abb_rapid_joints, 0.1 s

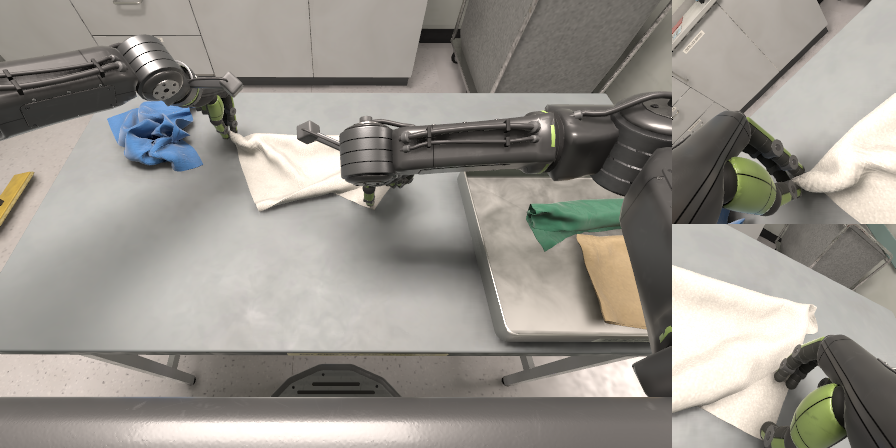R joints 82 23 -98 109 46 -99 118, 470 -78 840, 1 0 -100, 86 -51 1, 42, tips 15 18 124, 24 75 125, 6 76 125, -10 40 66, -22 39 60. L joints 91 45 -104 88 64 -48 47, 607 223 864, 0 0 -100, -99 15 0, 0, tips 15 -35 126, 27 -49 125, 6 -50 127, -10 -43 56, -22 -41 51. Torso joints 371. Base. Head 0 58. Camera 92 1 1325, 53 0 -85, 0 -100 0
T_ROB_R: MoveAbsJ [81.7,23.2,-98.5,109.3,45.6,-99.5,117.8], vmax, fine, tool0;
T_ROB_R: g_MoveTo 42.4;
T_ROB_R: Set_thumb [15.2,18.1,124.1];
T_ROB_R: Set_index [23.8,75.1,125.3];
T_ROB_R: Set_middle [6.4,75.8,125.1];
T_ROB_R: Set_ring [-9.8,40.1,65.9];
T_ROB_R: Set_little [-21.6,38.9,59.9];
T_ROB_L: MoveAbsJ [91.1,44.9,-104.2,87.5,64.1,-47.7,47.3], vmax, fine, tool0;
T_ROB_L: g_MoveTo 0.0;
T_ROB_L: Set_thumb [14.9,-34.8,125.7];
T_ROB_L: Set_index [26.9,-48.7,125.2];
T_ROB_L: Set_middle [6.2,-50.1,126.8];
T_ROB_L: Set_ring [-9.7,-43.3,55.6];
T_ROB_L: Set_little [-21.9,-41.5,50.9];
Set_torso [370.6];
Set_base [0.0,0.0,0.0];
Set_head [0.0,58.0];

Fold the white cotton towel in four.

T_ROB_R: MoveAbsJ [81.3,23.1,-98.7,109.0,45.2,-99.2,117.8], vmax, fine, tool0;
T_ROB_R: g_MoveTo 42.3;
T_ROB_R: Set_thumb [15.2,18.2,124.1];
T_ROB_R: Set_index [23.2,75.7,125.5];
T_ROB_R: Set_middle [6.8,76.7,125.1];
T_ROB_R: Set_ring [-9.8,40.0,66.0];
T_ROB_R: Set_little [-21.4,39.0,60.0];
T_ROB_L: Set_thumb [18.8,-68.5,110.7];
T_ROB_L: Set_index [19.6,-35.4,119.3];
T_ROB_L: Set_middle [4.6,-33.4,117.3];
T_ROB_L: Set_ring [-9.8,-43.5,55.4];
T_ROB_L: Set_little [-21.5,-41.5,50.9];
Set_base [-0.1,-0.1,0.0];
